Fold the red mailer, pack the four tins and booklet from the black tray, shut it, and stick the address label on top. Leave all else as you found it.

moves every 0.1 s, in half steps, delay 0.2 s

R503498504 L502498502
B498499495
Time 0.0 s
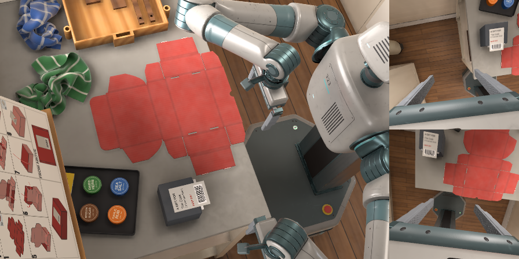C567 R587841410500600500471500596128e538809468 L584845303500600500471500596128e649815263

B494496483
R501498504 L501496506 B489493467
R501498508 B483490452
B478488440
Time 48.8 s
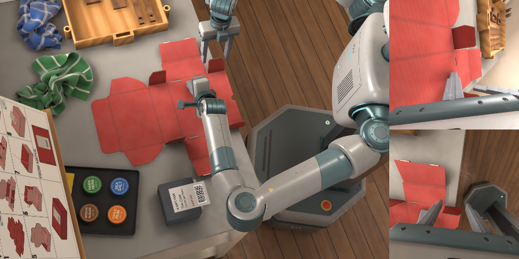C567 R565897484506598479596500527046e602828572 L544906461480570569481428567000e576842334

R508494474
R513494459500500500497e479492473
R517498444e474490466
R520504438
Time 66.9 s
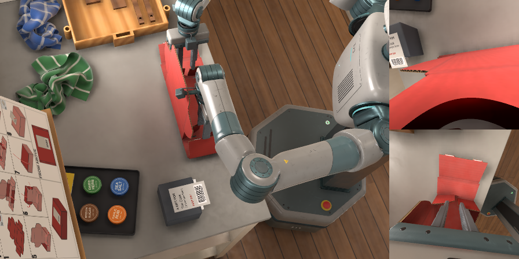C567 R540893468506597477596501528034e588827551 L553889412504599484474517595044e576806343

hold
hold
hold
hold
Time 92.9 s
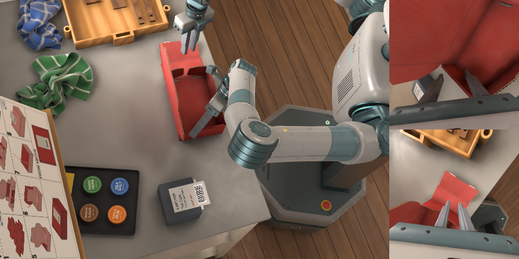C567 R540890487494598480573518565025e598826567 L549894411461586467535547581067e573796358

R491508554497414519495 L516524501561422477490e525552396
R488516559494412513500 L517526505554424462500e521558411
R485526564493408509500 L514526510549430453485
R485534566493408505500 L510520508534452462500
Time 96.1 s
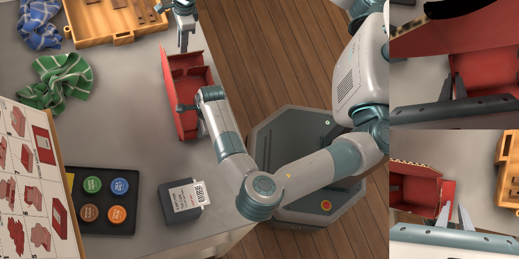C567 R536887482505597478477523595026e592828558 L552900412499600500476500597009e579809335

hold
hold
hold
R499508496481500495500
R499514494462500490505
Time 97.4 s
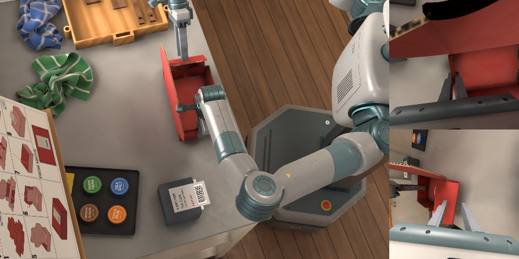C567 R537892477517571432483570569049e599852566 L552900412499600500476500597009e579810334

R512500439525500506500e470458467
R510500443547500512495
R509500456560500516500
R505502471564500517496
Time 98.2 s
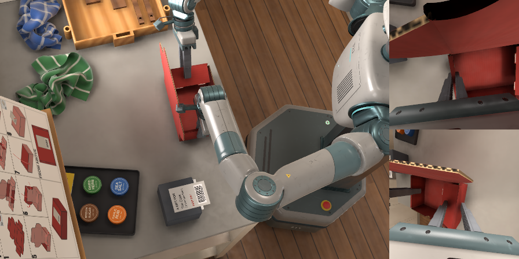C567 R539894464510592461478540589040e588834552 L552900412499600500477500597009e579810335

hold
L502502502500502498500
R502500502
hold
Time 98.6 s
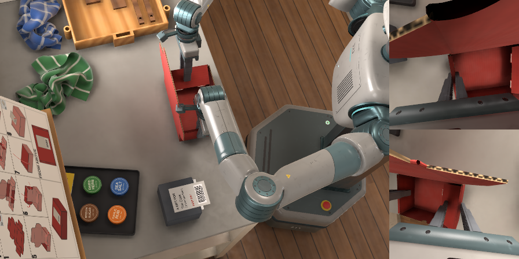C567 R539894463506597476476525594040e586829547 L552900412499600500477500597009e579810335

hold
R504504497526500508500
R503506495549500514500
R501514496551500513500
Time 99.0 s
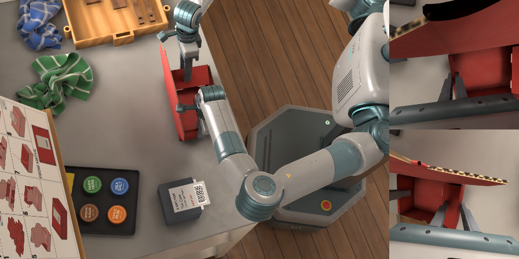C567 R539894463506597478477523595040e586829546 L552900412499600499477500597009e579810335

R500522500531500513496 L504500499
R495524509507494531500
R495518515495482554500
R493504517502458569500
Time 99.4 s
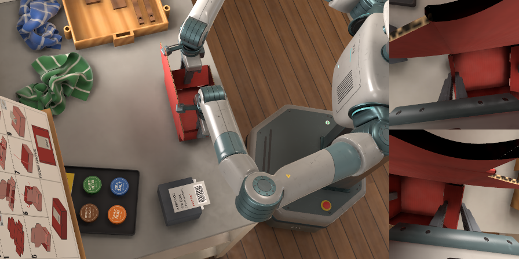C567 R539897463497600499475500597036e583823537 L552900411499600500477500597009e579810335

R492486514517434572510
R487476508540420566500e510456508
R486472500559416557514
R486474492570420543500
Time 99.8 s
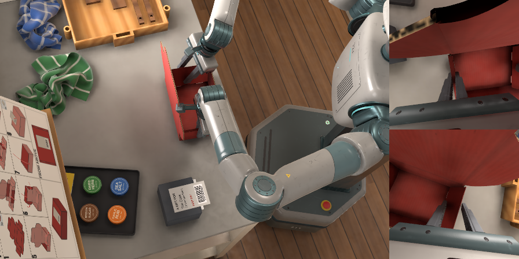C567 R537897465460592499451480585047e587820546 L552900412499600500477500597009e579810334

R487480486580430529511
R491490483589458511500e466460350
R495500485594486502500e462480304
R500512488575502499500
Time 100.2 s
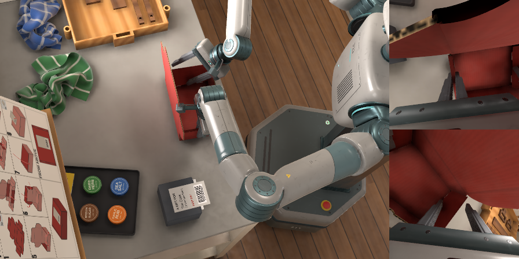C567 R534893463440578519432438539072e584810533 L552900412499600500477500597009e579810334

R503522491
R504530497
R504534501504498499503
R504532501500494498500
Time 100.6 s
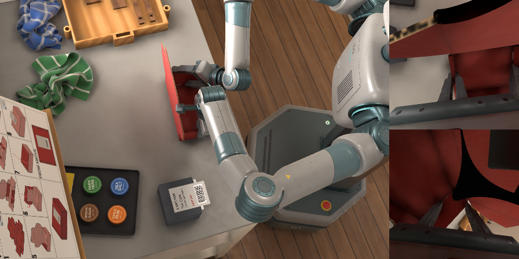C567 R534896461441570539432430523073e580810511 L552900412499600500478500597009e579810335

R502528502499490494500
R499512504499486492497
R497498507498482488500
R494494511498472486500
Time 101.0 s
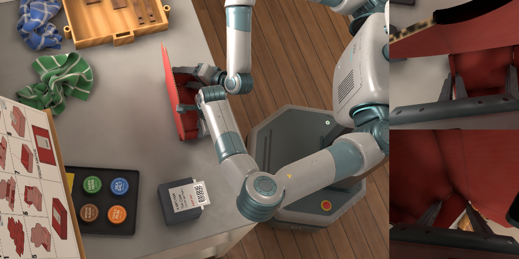C567 R535896461438568539433428519077e580811510 L552900412499600500477500597009e579810335

R493494516498464486500
R494496521498458488500
R496496523500460490500
R498498523501472494500
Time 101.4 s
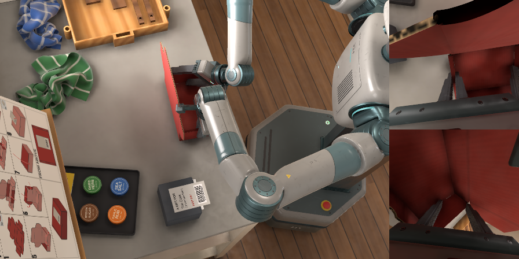C567 R534896462436572527427432507075e581808519 L552900412499600500477499597009e579810335

R498500521
R497508517502494500500
R498518513
R498526511
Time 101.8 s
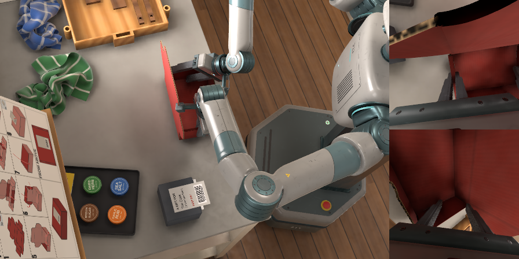C567 R534896463436574518424435499075e583806526 L552900413499600500477499597009e579810335

R499534508
R499538508504502497500
R501540506503504495500
R501538506
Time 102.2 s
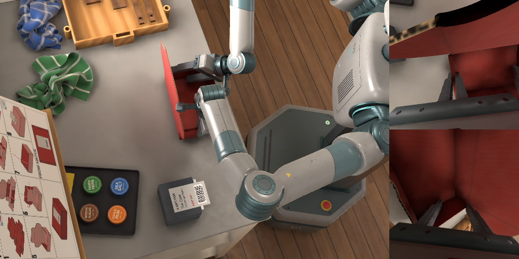C567 R534897463432571519427431497077e582808525 L552900413499600500477499597009e578810335

hold
R501534506498502486507
hold
hold
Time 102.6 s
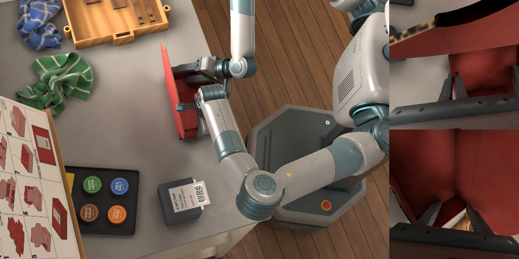C567 R533897463431569521429429498078e582809523 L552900413499600500477499597009e578810335

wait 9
R504512501
R506494499499498484500
R503490508
R501492518498498490500
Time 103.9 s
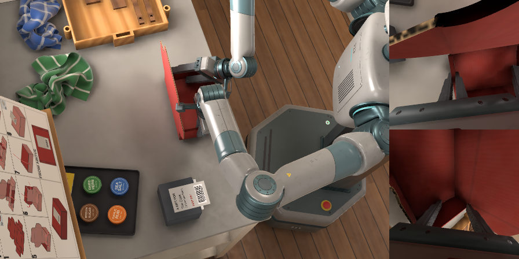C567 R533897463432570521428431498077e582808523 L552900413499600500477499597009e579810335

R498504523
R499514518
R499526516
R500534512
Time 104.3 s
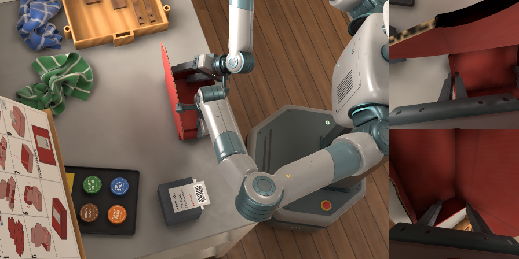C567 R534896464435574518424435498075e583806526 L552900412499600500477499597009e579810335

R500538510
R501540508
hold
hold
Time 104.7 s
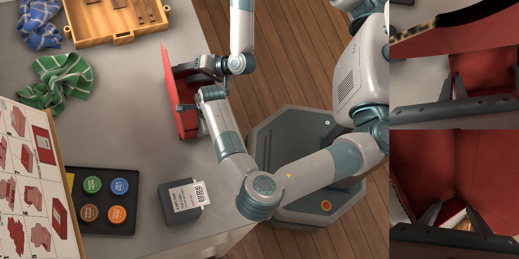C567 R533897464432571518428431498078e582808525 L552900412499600500477499597009e578810335

hold
hold
R507516505500514488500
R510500500498526490500 L501500496500502498514
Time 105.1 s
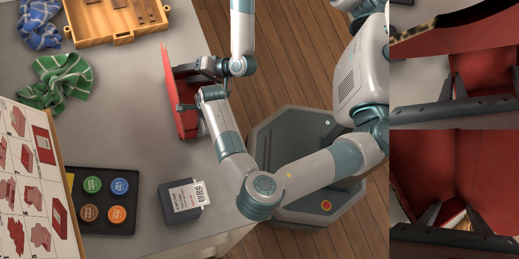C567 R533897464431570519429430497078e582809524 L552900412499600500477499597009e578810335

R510486500496532490500 L501500496500502498509
R511476502489530494500 L503500495500502498526
R508466509465526496500
R507458515443526498500 L505488503498500500500
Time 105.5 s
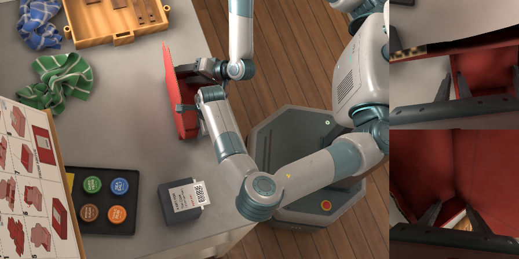C567 R534897463436572527427432506075e581808520 L552901411500600500477500597020e579810334

R506448521428534492500 L507454503498498500500
R504438524426544484495 L508418499498498502505
R505434528433550475500 L510404474496498513500
R506440534442550469495 L515414445494498523503e548448451
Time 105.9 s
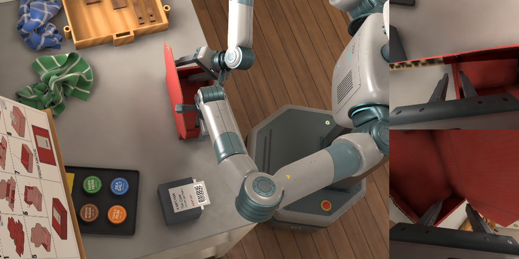C567 R535890466442580515428441537075e586808537 L552897412500600500477500597041e580807334

R508458543447548464500 L516434418492500534500e563456430
R507474552452546460496 L515448400491500540500
R506486556454544457500 L499460391490500538500
R506490558456544455496 L480468384491500532500
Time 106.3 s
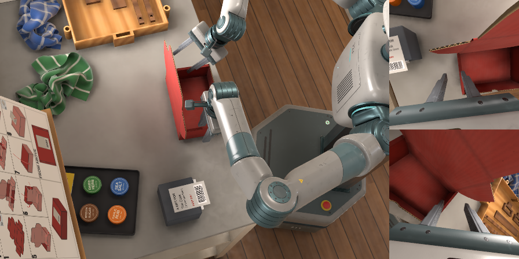C567 R536882471459591500436471571061e592809552 L554884403487599497477500597044e589800324

R506490556456544455500 L448476377494500521500e571524417
R506488556456544455496 L422484378496502513500e561530429
R506486556456542455500 L394490393497502507500e535526457
R506484556456542457496 L372496415497502505503e504522487
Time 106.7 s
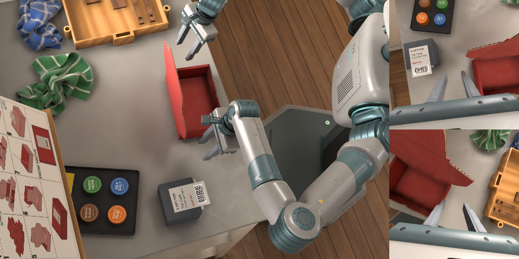C567 R536880480481597484454505588053e597816563 L550879384470595493477500597044e602802309

R504484556456542457500 L352502444497502505500e469514522
R503484554458542459496 L339506471497502507509e445512546
R503488540468530469500 L330510489497502509500e426512568
L325510496498502511516e420512579
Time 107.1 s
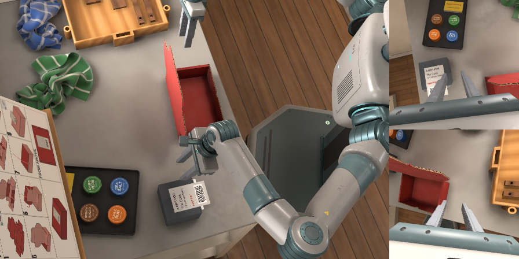C567 R537877490499592460484539591045e602822572 L526879370468594493478500598044e600805309

L323512498498502511500e418518587
L325514498498502511507e417522596
R502498500 L333524496498502511500
L343536497498502511504
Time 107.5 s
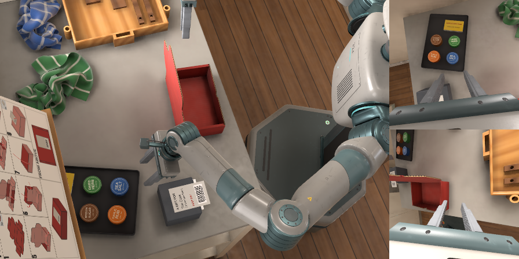C567 R537876493503588453494547588045e604825574 L501881369465593492479500598067e588807322

L363556493
L385570490
L424560493
L461536497
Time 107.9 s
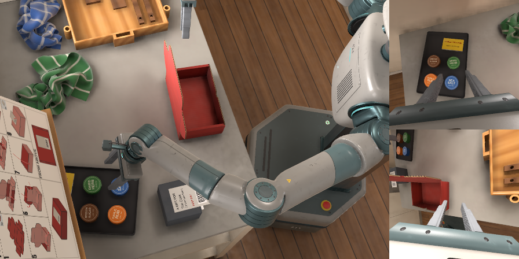C567 R537876493503588453494547588045e604824574 L476887367462592492480501598071e577815336

hold
hold
hold
hold
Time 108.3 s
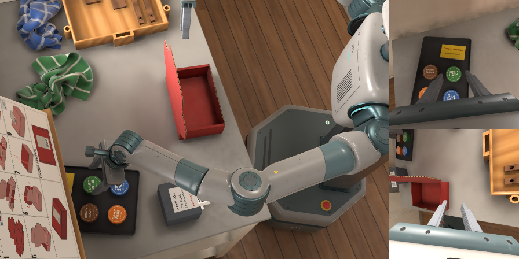C567 R537876493503588453494547588045e604824574 L469893366461592492480500598071e574819340

hold
hold
hold
hold
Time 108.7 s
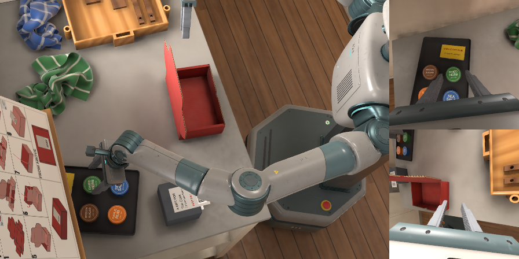C567 R537876493503588453494547588045e604825574 L469894367460591492480500598071e574819340

R504498501 L502496502
hold
hold
L502496502
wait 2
L499518496
L495538493
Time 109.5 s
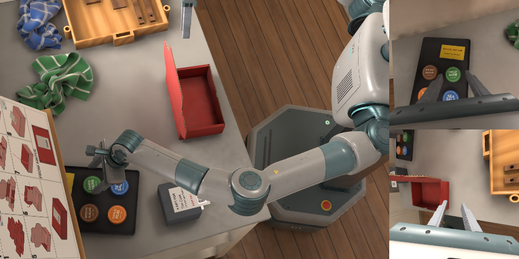C567 R537876493503588453494547588045e604825575 L468893367460591492480500598071e574819340

L490560490
L488564492
L493548495
hold
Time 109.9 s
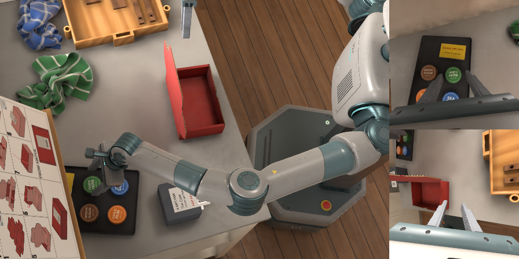C567 R537876493503588453494547588045e604825575 L467900366460591492480500598071e573824342

hold
L502498502500500500471
hold
hold
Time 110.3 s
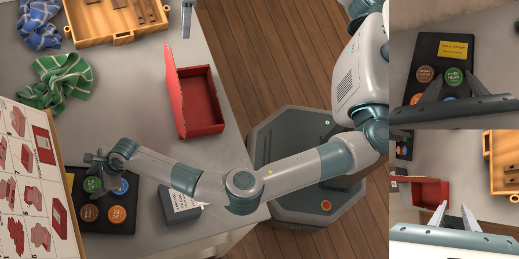C567 R537876493503588453494547588045e604824575 L466905365460591492480500598071e572826342

L502498500
hold
hold
L504498499
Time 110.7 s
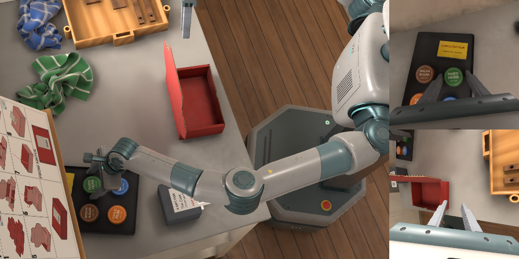C567 R537876493503588453494547588045e604825575 L466905365460591492480500598066e572826343

hold
hold
hold
hold
L502472500
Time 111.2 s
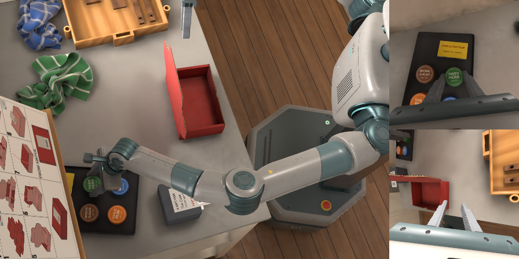C567 R537876493503588453494547588045e604825575 L466905365460591492480500598055e572826342

L506444501
L527408505
L557392512
L594392516e548420435
L625408517502500498500
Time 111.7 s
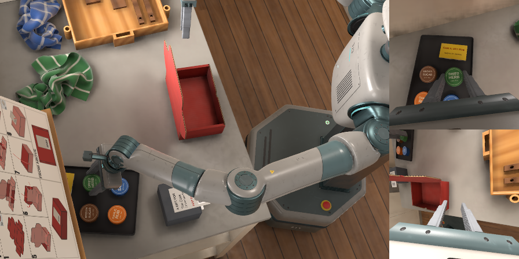C567 R537877493503588453494547588045e604825575 L468896366460591492480500598055e575820339

L651434514501500494500
L668460511503500491500
L676476510502500489500
L680484507502498489500e573478420
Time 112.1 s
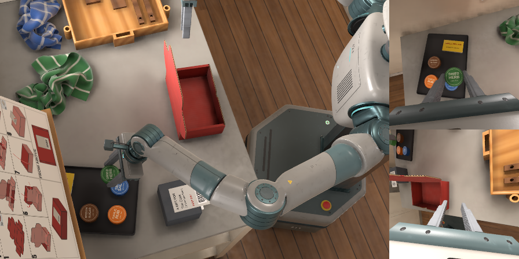C567 R537876493503588453494547588045e604825575 L487882368460591492480500598055e586809324

L680486507502498489500e571482429
L680486509502498489500e568486435
L674490523502500489500e556490450
L665492538
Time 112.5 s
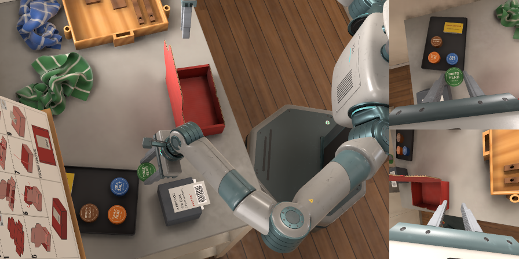C567 R537876493503588453494547588045e604825574 L515879370464593493479500598055e598805311

L650498567501500492500
L634502593
L609506615499498496500e450466561
L585508629e430460587
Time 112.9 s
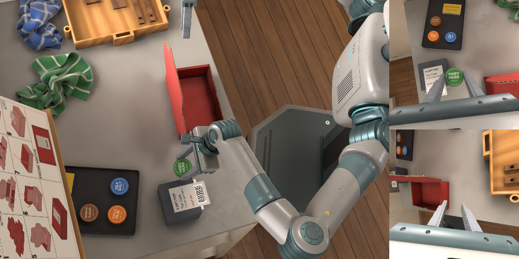C567 R537876493503588453494547588045e604825574 L543878378467594493479500598055e603803308

L554510637500500500500e418458612
L529510641500500502500
L510512642501500504500
L500512642501500506500
